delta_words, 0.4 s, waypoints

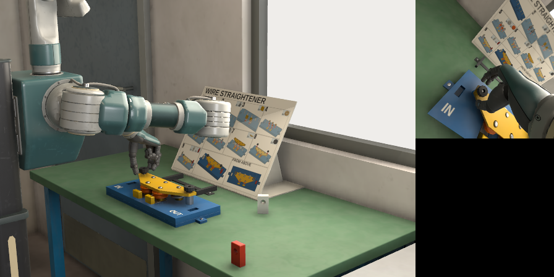R -205 520 1811, 0 100 0, 67 0 74, 48, tips 14 15 125, 24 78 126, 6 78 126, -10 41 61, -22 40 55. Base. Camera 602, 0 23 97, 100 2 0

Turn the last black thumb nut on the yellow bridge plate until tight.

R right 2 up 1 away 2 open 1t501500500i500500500m500500500r500499505l500500504
